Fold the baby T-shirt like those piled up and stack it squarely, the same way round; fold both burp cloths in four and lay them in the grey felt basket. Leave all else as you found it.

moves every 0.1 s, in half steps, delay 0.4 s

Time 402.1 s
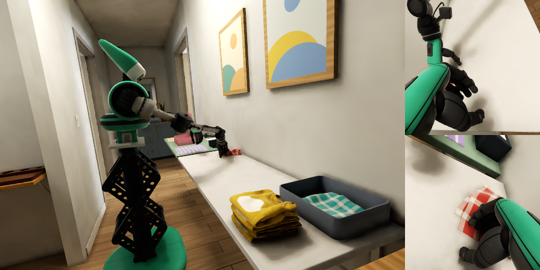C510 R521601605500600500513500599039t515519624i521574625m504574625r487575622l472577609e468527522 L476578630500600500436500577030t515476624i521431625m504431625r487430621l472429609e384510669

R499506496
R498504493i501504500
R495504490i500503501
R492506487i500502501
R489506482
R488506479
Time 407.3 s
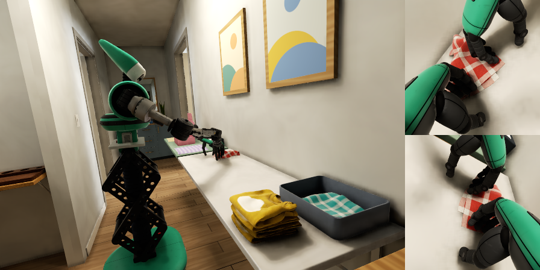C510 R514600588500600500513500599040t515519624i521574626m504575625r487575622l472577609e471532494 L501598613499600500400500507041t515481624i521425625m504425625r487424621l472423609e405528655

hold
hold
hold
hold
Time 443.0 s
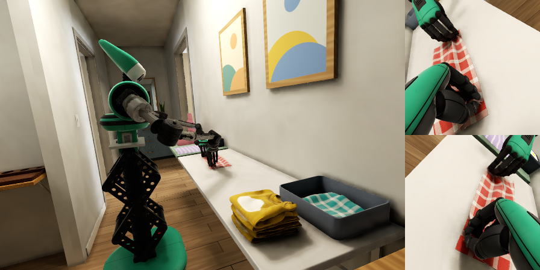C510 R502599548499600500482500598009t515536624i521559625m505561625r486562622l472566610e462531460 L489599610500600500474500596010t513464623i521441625m505437626r487438622l471436610e409525655

R499498496
L499498502i500501500
R501500498
hold
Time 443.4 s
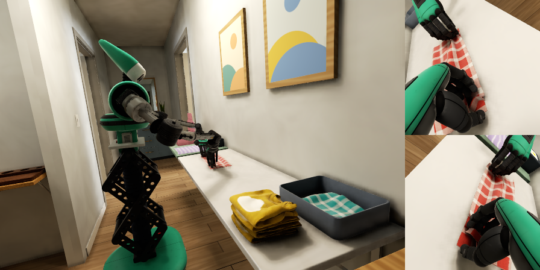C510 R503599547501600500482501598031t515524624i521569626m504570625r488569622l472571609e461530459 L488599612500600501474499596033t515477624i521429625m504430625r488430622l473429609e408525655

hold
R500488500 L500488500
R499474497502498501500 L499476502
R501462492 L499466508
R504458489 L497460514
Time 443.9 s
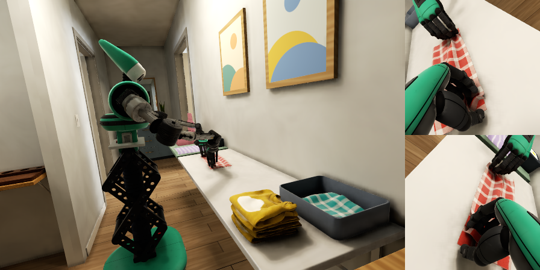C510 R503599546501600500482501598030t515524625i521569626m504570625r488569622l472572609e461530458 L488598612500600501474499596030t515476624i521431626m504430625r488430622l473429609e408525655

R510458482499500502500 L499458521497500501500e496476513
R514458477 L503460528
R521462469 L504464537
R524468466 L508468540
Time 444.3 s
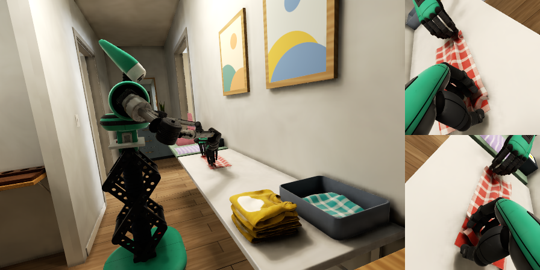C510 R503594545500600500481500598030t515524625i521569626m504570625r488569622l472572609e461529457 L488594613500600501474499596030t515476624i521431626m504430625r488430622l473429609e407523657

R523476468 L508474539
R518484477 L507482530
R511490487 L503492516
hold
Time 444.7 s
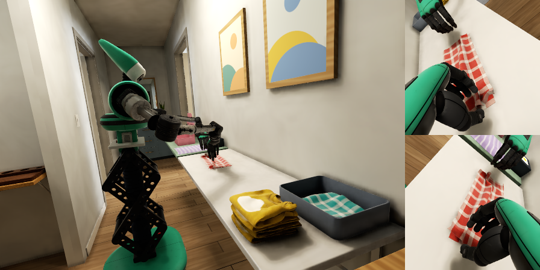C510 R506585540500600500481500598030t515524625i521569626m504570625r488569622l472572609e461525453 L489585619500600500474500596030t515476624i521431626m504430625r488430622l473429609e406519659

hold
hold
R501500503500506500500t500495500i500505500m500505500r500506500l500505500 L502498501502494501500t500506500i500495500m500495500r500494500l500494500
R503500503500514500500t500489500i500511500m500511500r500512500l500511500 L503498499502488501500t500511500i500489500m500489500r500489500l500491500
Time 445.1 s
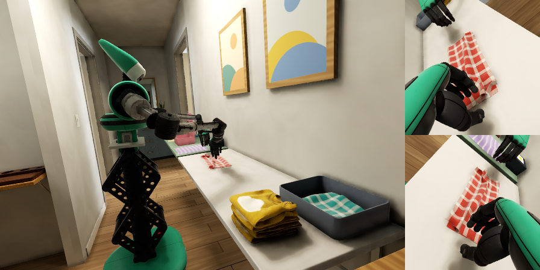C510 R510581535500600500481500598030t515524625i521569626m504570625r488569622l472572609e461522452 L490581625500600499474501596030t515476624i521431626m504430625r488430622l473429609e406517660

R506500506500520500500t500484500i500515500m500515500r500516500l500515500 L503500499500480500500t500516500i500484500m500485500r500484500l500484500
R508500509500526500500t500486500i500513500m500513500r500513500l501510500 L503502497500474500500t500514500i500487500m500487500r500487500l500489500
R507500511500528500500 L504500493500472500500
R506500513499528497500l500502500 L505500491500472500500
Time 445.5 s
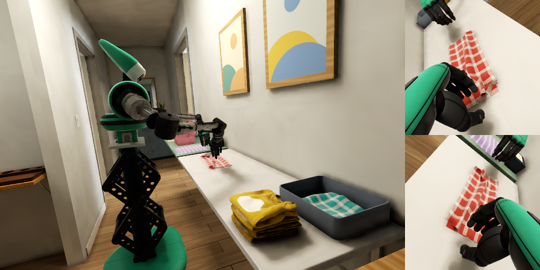C510 R510581535500600500484500599035t515522625i521572626m504572625r488573622l472575609e461522452 L490581625500600500471500596036t515478624i521428626m504428625r488427622l473425609e406517660

R505500516499528497500l500503499 L506500489500472500500
R502500518500528500500 L506500487500472500500
R502500520500528500500e503496499 L508500484501472498500
R501502522501528498500 L506500481501472498500e496490507
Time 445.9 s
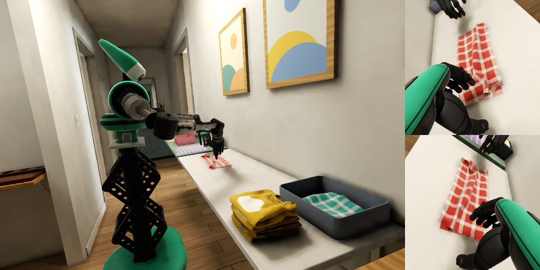C510 R512581537499600500503500600066t515506625i521587626m504587625r487588622l473588609e460522450 L491581624499600500453499588066t515494624i521413626m504413625r488412622l473412609e403517662

R501502522501528498500 L506500481500472500500
R499502523500528500500 L508500482500472500500
R498502525500528500500 L509502480500472500500
R496502526500528500500 L510502478500472500500
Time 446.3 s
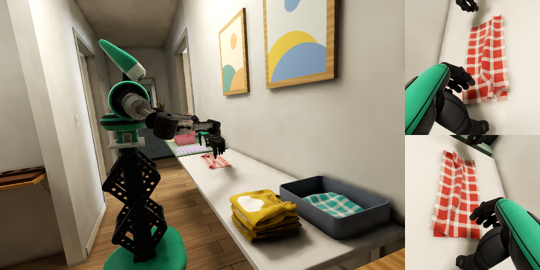C510 R512582541500600499524501597067t515505625i521587626m504587625r487588622l473590609e460522450 L493582621499600501435499576067t515495624i521413626m504412625r488412622l473412609e401516663

R496502526500528500500 L508502475500472500500
R496504526501528498500 L508502475500472500500
R496504526499528497500 L508504475500472500500
R493504527498528499500 L507504473500472500500
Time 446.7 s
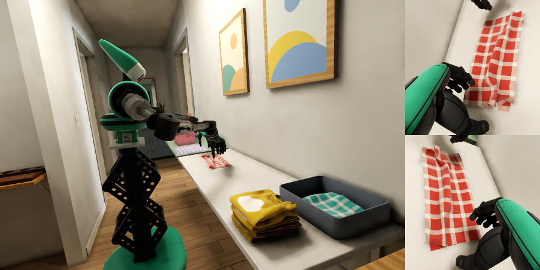C510 R512582547499600499544501590067t515505625i521587626m504587625r487588622l473591608e461524452 L494582617499600501420499560067t515495624i521413626m504412625r488412622l473412609e401515663

R492504529500528500500 L507504473500472500500
R490506530501530498500 L510506472500472500500
R488520536501532498500 L512520464500470500500
R487536540500530500500 L513534460500470500500
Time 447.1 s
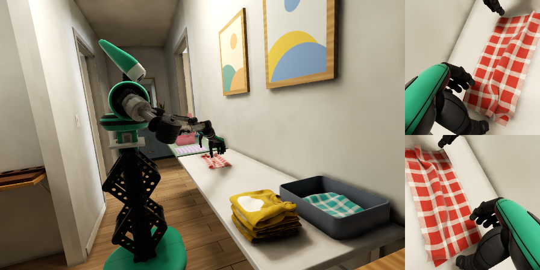C510 R511583552499600499562501578067t515505625i521587626m504588625r487588622l473591608e461528456 L496583612499600501409499542067t515495624i521413626m504412625r488412622l473412609e403516662

R490548528500520500500 L510548470500478500500e522528472
R495552515500510500500 L505554485500488500500
R498546506 L500546494
R498536499 L499534497
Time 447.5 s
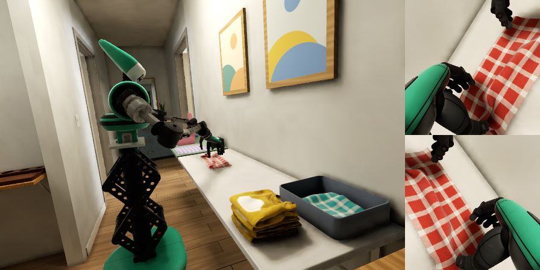C510 R509587559499600500579501562067t515505625i521587626m504588625r487588622l473591608e461534463 L499587605498600500402498521067t515495624i521413626m504412625r488412622l473412609e406521659

R498518499 L500518500
hold
R500500500
hold
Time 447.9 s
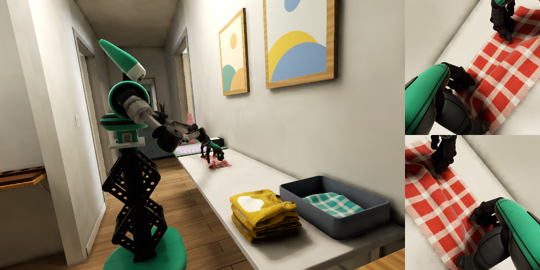C510 R508597563499600499583501556067t515505625i521587626m504588625r487588622l473591608e459539469 L500597601498600500401498513067t515495624i521413626m504412625r488412622l473412609e409526654

hold
R501502498 L498502499
R503504499 L498506499
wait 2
R500500500
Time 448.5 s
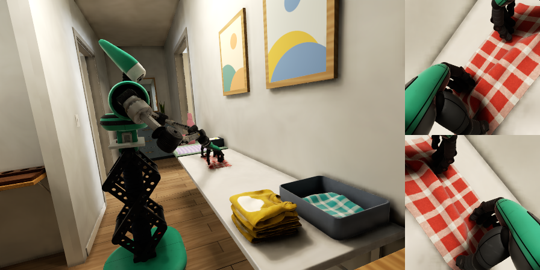C510 R508599562499600500583501556067t515505625i521587626m504588625r487588622l473591608e459540469 L500598602498600500401498513067t515495624i521413626m504412625r488412622l473412609e409527653

hold
L500500500
R500502500 L500502500
R500504500 L500504500
R498506499 L500506500
R498504499
R500504500 L498504499
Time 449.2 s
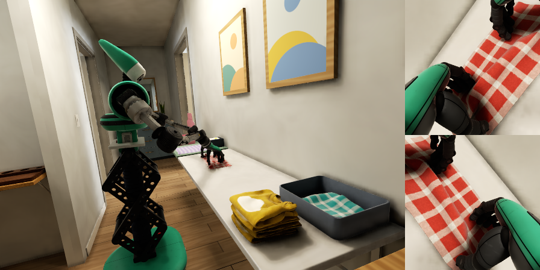C510 R508599562499600500583501556067t515505625i521587626m504588625r487588622l473591608e458540469 L500599602498600500401498513067t515495624i521413626m504412625r488412622l473412609e409528653

R500506500 L498506499
hold
Ri499501500
Rt500501500 L500504500
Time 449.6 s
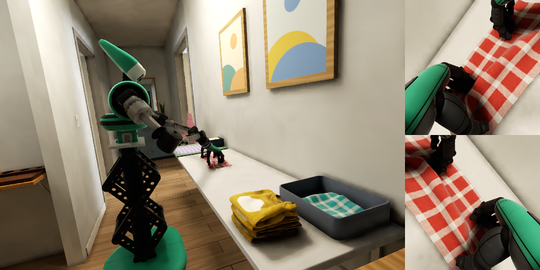C510 R508600562499600500583501556067t515505625i521587626m504588625r487588622l473591608e458541469 L500600602498600500401498513067t515495624i521413626m504412625r488412622l473412609e409528652

Rm500501501 Li500499500
Rt500497500i500504500m500505501r500504500l500502500 L500504500t500503500i500496500m500496501r500497500l500495499
R502504501500502500500t500490499i500511499m500512500r500509500l500506498 L502504501t500509500i500489499m500490500r500491500l500490497
R504506501t500487499i500514499m500515500r500510500l499507497 L506506500500498500500t500514499i501485499m501484500r500488500l500489496
R506506502499502502500t500488499i500508499m500514499 L508506501500496500500t501514499m501484500
R508504503499502502500t500495500i500501500m500510500 L506506502501496503500t501510498i500497500m500487499
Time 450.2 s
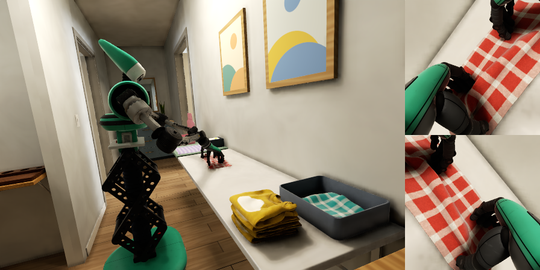C510 R508601562499600500583501556067t515505625i521588626m504587625r487588622l473591608e458541469 L500601601499600500401499513067t515495624i521413626m504412625r488412622l473412609e409528652

R508504503499504502500t500501501m501505500 L506506502501496503500t501504499i500502500m500492499
R508504501t500503501 L508506501t500496501i499503501m500497500r500501500l500501500
R506506500497502501500t500507502i500496501m500499501r500496500l500499500 L508504501499496502500t500487503i499507501m500505501r500505500l500503501
R506506502497502501500t501514502i500492502m500495501 L506504502t500480503i500510502m499508501
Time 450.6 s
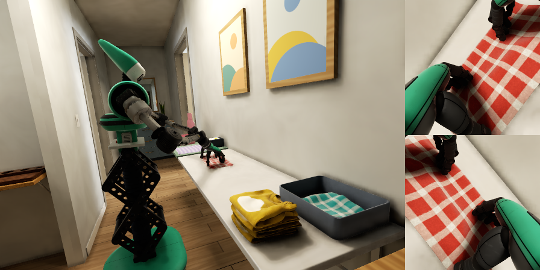C510 R509601563500600500584500555092t515493624i521601625m504600625r487598622l472596607e458541470 L501601601500600500401500512094t515507624i521398625m505400625r488400622l472401605e410529652

R504506501499502502500t501521502i500488502m500492501 L503506503t500482503i500509502m499508501
Rt501524500i500487501m500492500 L501508503t500489501i500506501r500502500l499498499
Rt501517500 Lt500498500i500502500r500502500l499498499
Rt500505499i500495500m500497500r500497500l499502500 Lt500503499i500500499m500501500
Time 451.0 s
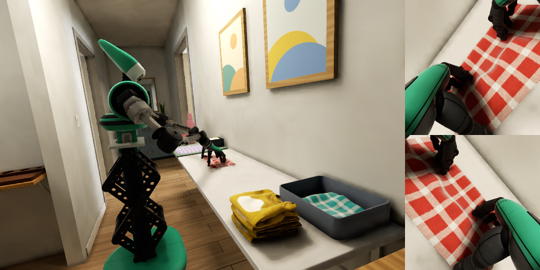C510 R510601563500600500585500553091t515495625i521599625m505604625r487598622l473595607e458541471 L502601601500600500400500509095t516507624i521400625m505395625r488401622l473404607e411529651

Rt500497499i500497499m500497500r500494500l499499501 Lt500505499i500499499l499498499
Rt500494499i500498499r500493500l499498501 Lt500505499r500502500l499498499
Rt500497499i500495499m500494500r500492500l500493501 Lt500504499m500501500r500503500l499499500
Rt500498499i500495500m500494500r500492500l500492500 Lt500503499
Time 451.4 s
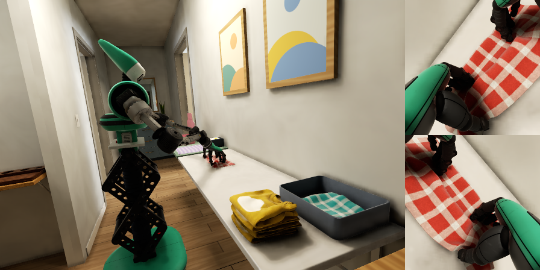C510 R511600564500600500585500553058t516518626i521588627m505595625r487595622l473592608e459541472 L503600602499600500400499509074t515493626i521407627m504402625r488405622l473408608e411529650

Rt500498499
R499506497i500496500m500496500r500495500l500497500 Lm500502501r500501500
Rl500498500 Lr500501500
Ri500497500 Ll500501500
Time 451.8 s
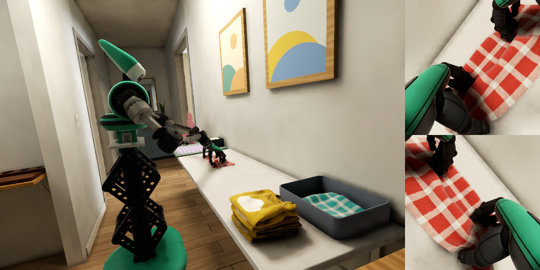C510 R511601564500600500585500553060t515514625i521586625m505592625r488587622l472589609e459541472 L503601602500600500400500509079t515498625i521406626m504402625r488408622l473409609e411529650

Rr500498500 L497506501
Rl500499500 Lt500501500
R499494497 L497494501
R499480497m500499500 L497480501
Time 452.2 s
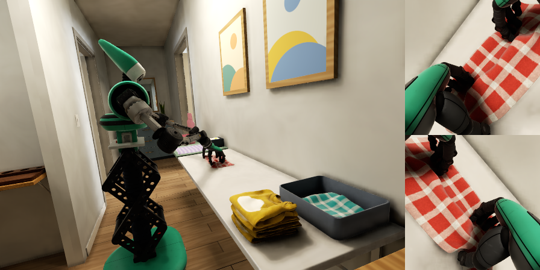C510 R511601564500600500585500553057t515512624i521583625m504587625r488580622l473582609e459542472 L503601602500600500400500509081t515500625i521406626m504402625r488409622l472408608e411529650

R500470500m500499500 L502468501
R500470500t500495500i500505500m500501500r500509500l500509500 L500468500t500505500i500494500m500497500r500491500l500494498
R498470499t500489500i500511500m500507500r500514500l500511499 L500470500t500506500r500490500l500493497
R500470500t500484500i500516500m500512500r500518500l500513497 L500472500l500493497
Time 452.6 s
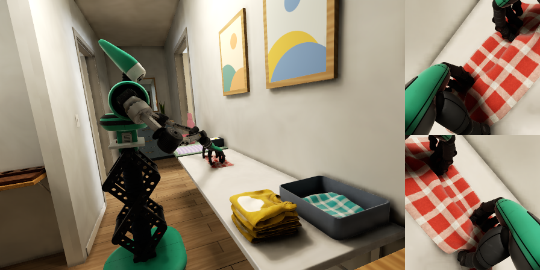C510 R510600563499600500585501553057t515512624i521582626m504586625r488578622l473580609e459541471 L502600602499600500400499509081t515500625i521406626m504403625r488409622l472409608e411529651

R500480500m500511500r500513499l500508497 L500480500
Rr500507499
hold
hold
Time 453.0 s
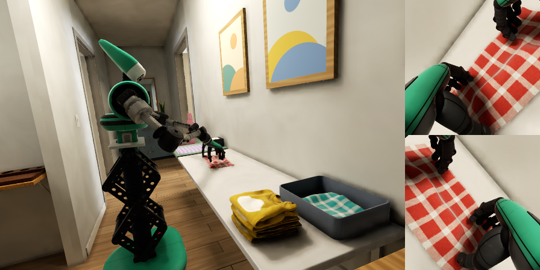C510 R510594563499600500585501553064t515508624i521586626m504588625r488586622l472588609e460540470 L502594602499600500400499509089t515505625i521401626m504401626r488402622l472403606e411527652

R505496497500496500500t500503500i500499500m500498500r500498500l500495502 L496496501500506500500t500499500i500501500m500501500r500501500l500502501
R509492497502490501500t500506500i500496500m500494500r500495500l500486503 L493494502503512499500t500496500i500504500m500504500r500504500l500504502
R513488494504482501500r500494500 L489490503503520499500i500504500l500504502
R515488492503476503500t500506500i500496499m500494500r500495500 L487488502503526499500t500496500i500504500m500504500r500504500l500504502
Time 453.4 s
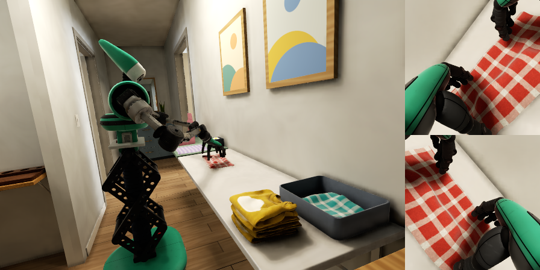C510 R510591563499600500585501553087t515495624i521598626m504598625r487599621l472596606e460539470 L503591602499600500400499509091t515507625i521400626m504401626r488400622l472401605e411526653

R517486493503474503500t500506500i500496499m500495500r500494500l500494500 L487486502503528499500t500496500i500504500m500504500r500504500l500504502
R516486495503474503500t500506500i500496500m500495500r500495500l500494500 L487488502503528499500t500496500i500504500m500505500r500504500l500504502
R516486495505474504500t500505500i500493500m500495500r500495500l500494500 L487490502504528499500t500497500i500504500m500505500r500504500l500505501
R515488494505474504500t500505500i500493500m500495500r500495500l500494500 L487490502503528497500t500497500i500504500m500505500r500505500l500505501
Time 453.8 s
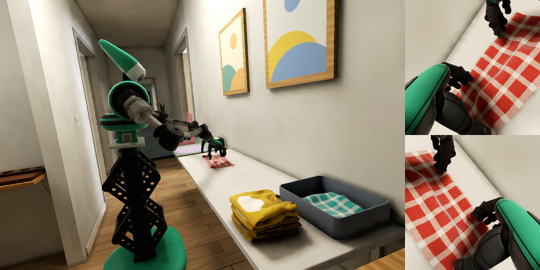C510 R512590563499600501581501559078t515501624i521594626m504594625r488594621l472584609e461537468 L501590602499600502402499517084t515503625i521404626m504404626r488403622l472405607e410525655

R514488496503474503500t500505500m500495500r500495500l500494500 L487490500503528497500t500497500i500504500m500505500l500505500
R513490498501474503500t500505500i500494500m500495500r500495500l500495500 L487492500503526499500t500497500i500504500m500505500r500505500l500505500
R513492500503474503500t500505500i500494500m500495500r500495500l500495500 L488492498503526499500t500497500i500504500m500505500r500505500l500504500
R513494500503474503500t499505500i500495500m500495500r500495500l500495500 L490494499503526497500t500497500i500504500m500505500r500505500l500505500e499482508
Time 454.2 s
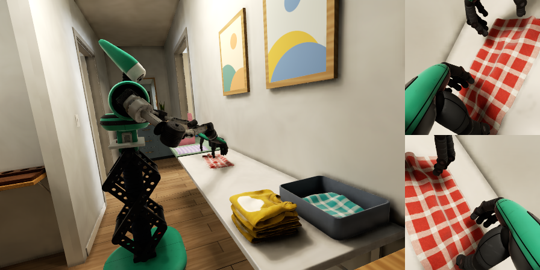C510 R516587561496600503567501574066t515507624i521588625m504588625r488588621l472577609e463533466 L498588603501600504408499538075t515499625i521409626m504409626r488408622l472411609e408521658

R513494500501474503500t499504500i500495500m500495500r500495500l500495500 L490496499503526497500t500497500i500504500m500505500r500505500l500505500
R510496501501474503500t500504500i500495500m500496500r500495500l500495500 L490496499503526497500t500497500i500504500m500505500r500505500l500505500
R509498503501472503500t500504500m500495500r500495500l500495500 L491500497503526499500t500497500i500504500m500505500r500505500l500505500
R509498503501472503500t500504500i500496500m500496500r500495500l500495500 L491500497503526499500t500496500i500505500m500505500r500505500l500505500
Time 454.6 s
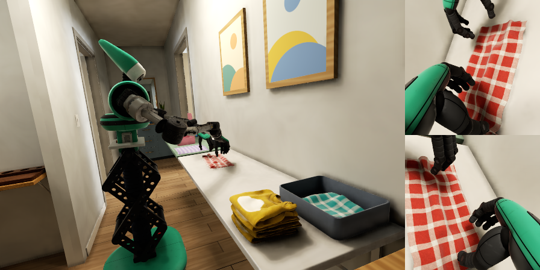C510 R519585561493600504551500586053t516513624i521580625m504581625r488582621l472570609e466530467 L496586603504600506417500556066t515495625i521414626m504415626r488414622l472417609e406518660

R509498503501474503500t500504500i500496500m500496500r500495500l500495500 L493500496503526497500t500496500i500505500m500506500r500505500l500505500
R509498505501474503500t500505500i500496500m500496500r500495500l500495500 L493500496503526497500t500496500i500505500m500506500r500505500l500505500
R509500505499472502500t500505500i500496500m500496500r500495500l500495500 L492500493501526496500t500495500i500506500m500506500r500505500l500505500
R508502507499472502500t500505500i500496500m500496500r500495500l500495500 L494500492501526496500t500495500i500506500m500506500r500505500l500505500
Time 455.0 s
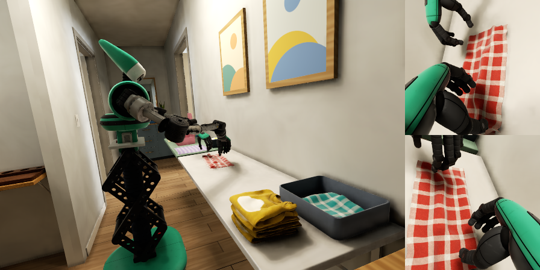C510 R521584561491600503533500594042t515518624i521574625m504575625r488575621l472564609e468529471 L494585602508599507430500572057t515492625i521419626m504422626r488420622l472423609e406516661

R508500507499472502500t500505500i500496500m499496500r500495500l501496500 L494502492503524497500t500494500i500506500m500506500r500505500l500505500
R506500506499472504500t500505500i500496500m499496500r500495500 L495500490504524495500t500494500i500506500m500506500r500505500l500505500
R506500508499472504500t500505500i500496500m500496500r500495500 L495500490502524494500t500494500i500506500m500506500r500505500l500506500
R505500510499474502500t500505500i500496500m500496500r500495500l500499500 L495502490501524496500t500494500i500506500m500506500r500505500l500506500
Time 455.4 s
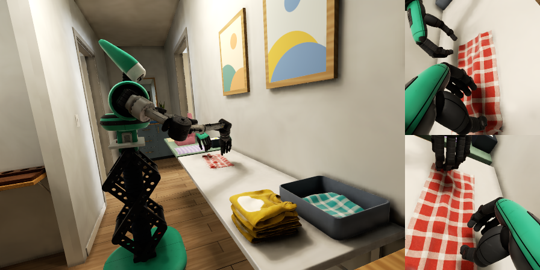C510 R523584562488599502513500599031t515523624i521570625m505570625r488569621l472557609e471529477 L492585601512599507446500584045t515487625i521425626m504429626r488426622l472430609e406516661

R503500509499478502500t500505500i500496500m500496500r500495500 L497502491501520496500t500493500i500506500m500506500r500505500l501506500
R503500505499484502500t500505500i500496500m500496500r500495500 L498502493501514498500t500493500i500506500m500506500r500505500l501506500
R501500503500492500500t500505500i500496500m500496500r500495500 Lt500493500i500506500m500506500r500505500l500506500
Rt500505500i500496500m500495500r500495500 L499500497500502500500t500493500i500506500m500506500r500505500l500505500
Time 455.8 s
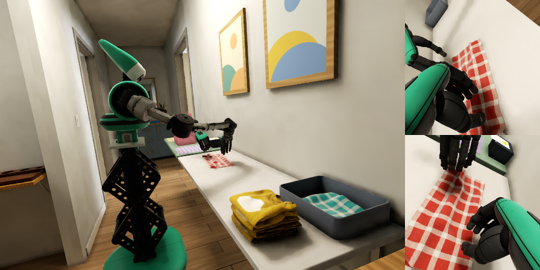C510 R524585564486599499491500600020t515529624i521564625m504565625r488563621l473553609e474527487 L491585599517598507463500593030t515480625i521433626m504437626r488432622l472437609e407516660

Rt500505500i500496500m500495500r500495500 Lt500493500i500507500m500506500r500505500
Rt500505500i500496500m500495500r500496500 Lt500493499i500507499m500504499r500505500
R499500502t500505500i500496500m500495500 Lt500493499i500506499r500506500
R497500509501500498500i500495500m500495500 L502500501501500498500t500494500r500506500
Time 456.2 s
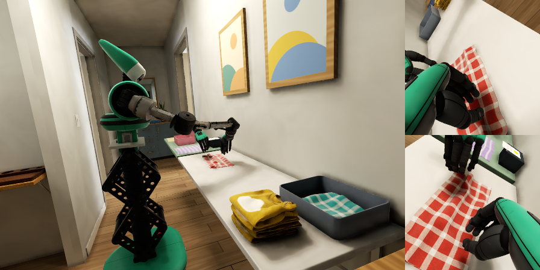C510 R525585565485599497479500598010t515535624i521560625m504560625r488557622l473553609e475525494 L491586598519598505473500596015t515472625i521440626m504444626r488439622l472444609e408517659

R494500517502500494500t500501500i500498500m501500500 L503500499501502496500
R491502527501500492500t501511496i500495498m500498499 L503502497502502494500t500495500
R490504535501500490500t502525489i499488494m500495497e501500504 L506502496503502492500t500494498i500503499m500501500
R489506539503498491500t503528487i499486494m500493497 L508504494503502492500t502483493i499510496m500504498
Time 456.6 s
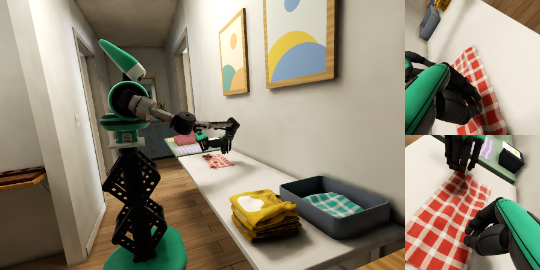C510 R525585565486599497479500598000t515541625i521555625m504554625r488551622l473553609e475525494 L491586597519598505473500596000t515463624i521449625m504450625r488445622l472447609e408517659

R490506537503500491500t502517493i499490496m501496498 L508506494500502494500t501490496i500506498m500502499
R490510537501500490500t502506497i500495498m501499499 L508508496500502494500t501497499i500503499m500501500
R490510537503500492500t501499499i500498499m500501500 L508508494502502494500
R488510536502500494500t500500499i501498499 L506510494
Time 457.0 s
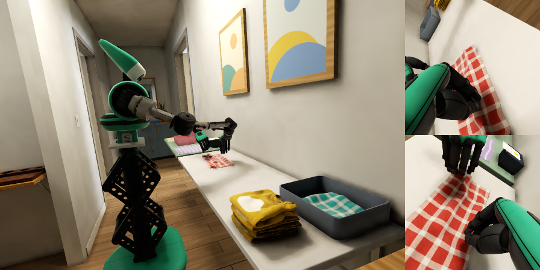C510 R523586571491600498479500598000t515545624i521554625m504551625r488551622l473553609e475526495 L492586597523597506474500597000t515459625i521449626m504450625r488449622l472447609e408518659

R489512534t500501499 L506510494501500498500
R489514534501500498500 L508510494
R489514534501500498500m500499501 L509512492501500498500
R489516534m500499500 L507516492t500497499
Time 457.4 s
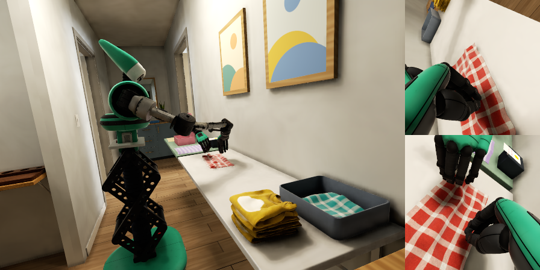C510 R522588579498600499479500598000t515545623i521555625m504552624r488551622l473553609e474527498 L494588596527596507476500597000t515459624i521449626m504451625r488449622l472447609e409519658

R487518533 L507520492
R490524522 L506524494
R496528511i499498500 L503528497e507506492
R499526504 L501526498
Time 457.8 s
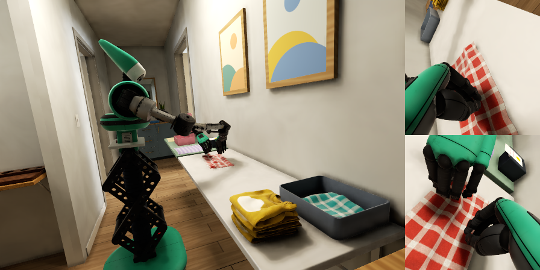C510 R519591587499600500479500598000t515544623i522554625m504552625r488551622l473553609e473528503 L496591594528596507476500597000t515459624i521449626m504451625r488449622l472447609e411520656

R500520500t500503500 L500520500
R501512498i500497499 L498512499
Rr500498500l500499500
Rt502517494i499490496m501497498r500496500l500497500
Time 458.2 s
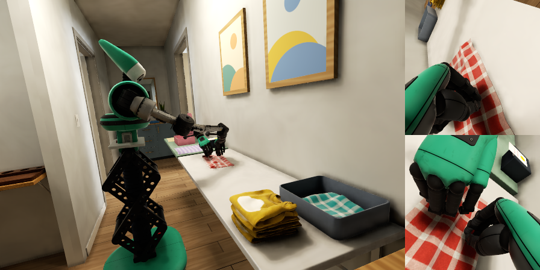C510 R517596592499600500479500598000t515544623i522554625m504551625r488551622l473553609e471529509 L497596593529596507476500597000t515459624i521449626m504451625r488449622l472447609e412523654

Rt504530485i498483492m501493496r500497500
Rt506535479i498479490m501491495
Rt506533480 L502502501
L502504501
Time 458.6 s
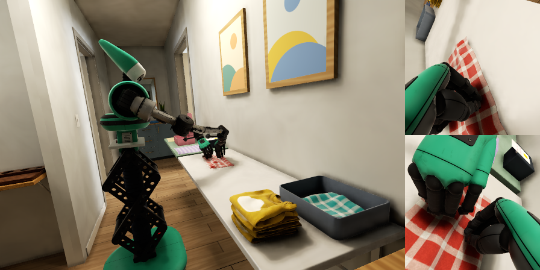C510 R517599592499600500479500598000t515544624i522554626m504552625r488551622l473553609e470530511 L497599593529596507476500597000t515459624i521449626m504451625r488449622l472447609e413524653

Rt506530481i499478489 L503506499
L503506499
L502506501t502483493i499511496m500505498r500504500l500504500
L500508500t504470485i498517492m500508495
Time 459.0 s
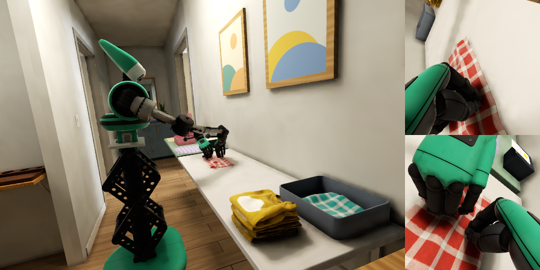C510 R517599592500600500479500598000t514550622i520555626m505552625r488548622l473550609e470530511 L497599593529596507476500597000t515459624i521449626m504451625r488449622l472447609e413524653

Lt506464479i498521489m501510494
Lt506466480
Lt507468481i497520490
hold
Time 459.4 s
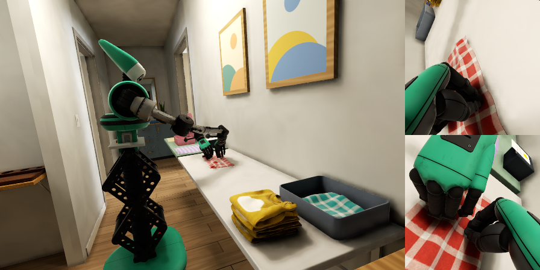C510 R517599592500600500479500598000t514550622i522554626m505552625r488548622l473550609e470529511 L498600593529595507476500597000t514459624i521450625m504451625r488450622l472448610e413524652

hold
R500502500
hold
R499502502
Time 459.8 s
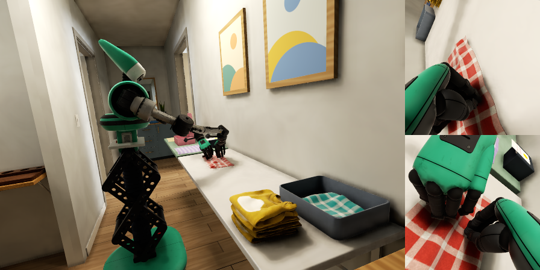C510 R517599592500600500479500598000t514550622i522554626m505552625r488548622l473550609e470530511 L498600592529595507476500597000t513453622i521452625m502453624r488453622l472451609e413525652

R499502502
R500502500
R500502500 Lt507470482
hold
